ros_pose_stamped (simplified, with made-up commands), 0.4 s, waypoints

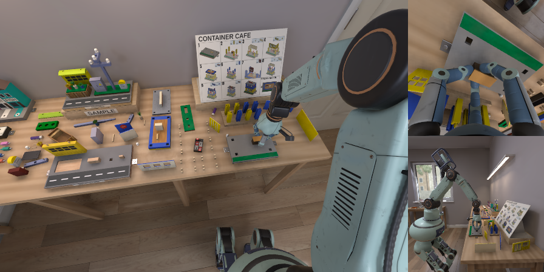R 446 -16 811, -2 3 -100, -16 99 3, 16, tips 0 -14 144, 16 7 146, -15 6 146. Base. Camera 45 213 1448, 54 2 -84, 4 -100 0
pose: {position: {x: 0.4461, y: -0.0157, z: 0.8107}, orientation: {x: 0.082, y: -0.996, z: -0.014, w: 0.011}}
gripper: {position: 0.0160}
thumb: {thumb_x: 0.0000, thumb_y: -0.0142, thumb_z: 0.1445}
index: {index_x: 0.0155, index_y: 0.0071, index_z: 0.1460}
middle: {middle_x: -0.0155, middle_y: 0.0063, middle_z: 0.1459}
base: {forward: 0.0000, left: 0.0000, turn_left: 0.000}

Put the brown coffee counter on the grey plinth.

pose: {position: {x: 0.4461, y: -0.0157, z: 0.8031}, orientation: {x: 0.082, y: -0.996, z: -0.014, w: 0.011}}
gripper: {position: 0.0012}
thumb: {thumb_x: 0.0000, thumb_y: -0.0101, thumb_z: 0.1427}
index: {index_x: 0.0034, index_y: 0.0023, index_z: 0.1401}
middle: {middle_x: -0.0025, middle_y: 0.0033, middle_z: 0.1399}
